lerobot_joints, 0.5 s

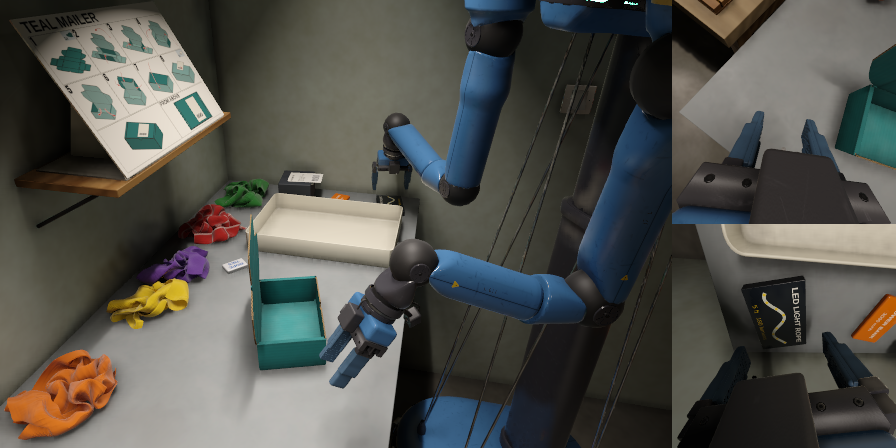R joints 83 0 109 -6 -95 -159, 107 -615 908, -8 -25 -97, 97 -26 -1, 94. L joints -13 -3 114 -8 -77 13, 529 140 954, 57 0 -82, 0 -100 0, 50. Torso joints 756. Base. Camera 703 695 1548, -26 -83 -48, -96 29 1
{"right_j1.pos": 82.6, "right_j2.pos": -0.3, "right_j3.pos": 109.0, "right_j4.pos": -6.3, "right_j5.pos": -95.0, "right_j6.pos": -159.0, "right_grip.pos": 100, "left_j1.pos": -13.3, "left_j2.pos": -2.5, "left_j3.pos": 114.0, "left_j4.pos": -7.8, "left_j5.pos": -77.4, "left_j6.pos": 12.5, "left_grip.pos": 53, "t1.pos": 756.0, "forward.pos": 0.0, "left.pos": 0.0, "turn_left.pos": 0.0}

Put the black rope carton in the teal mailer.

{"right_j1.pos": 83.2, "right_j2.pos": -1.1, "right_j3.pos": 102.3, "right_j4.pos": -6.6, "right_j5.pos": -87.9, "right_j6.pos": -156.5, "right_grip.pos": 100, "left_j1.pos": -13.3, "left_j2.pos": -2.6, "left_j3.pos": 113.9, "left_j4.pos": -7.8, "left_j5.pos": -77.3, "left_j6.pos": 12.6, "left_grip.pos": 53, "t1.pos": 756.0, "forward.pos": 0.0, "left.pos": 0.2, "turn_left.pos": 0.0}
